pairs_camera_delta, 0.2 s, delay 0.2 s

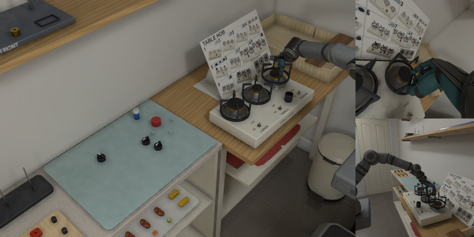R 451 -215 1712, -1 71 70, 13 -70 70, 17, tips 12 19 104, 18 65 106, 4 33 101. Base. Camera 1159, -3 -75 -66

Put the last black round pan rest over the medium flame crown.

position x=+4 y=+12 z=+18 rotation rx=+0.2 ry=+0.0 rz=+0.0 grip=-15 thumb thumb_x=+5 thumb_y=+24 thumb_z=-7 index index_x=-1 index_y=-24 index_z=-7 middle middle_x=-1 middle_y=-1 middle_z=-1
